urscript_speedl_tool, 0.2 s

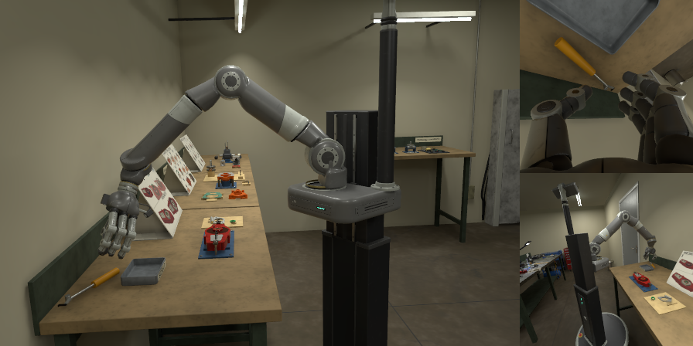R -465 423 1172, -23 85 -47, 62 -24 -75, 50, tips 0 -38 176, 30 35 178, 0 35 178, -30 35 178. Base. Camera 1419, -1 17 98, 100 3 0

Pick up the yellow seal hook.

speedl(in_tool([0.003, -0.070, 0.043, 0.09, 0.75, -0.86]), a=5)
rq_move(172)
set_thumb([0.000, 0.000, 0.000])
set_index([0.000, 0.000, 0.000])
set_middle([0.000, 0.000, 0.000])
set_ring([0.000, 0.000, 0.000])
set_base([0.000, 0.000, 0.00])
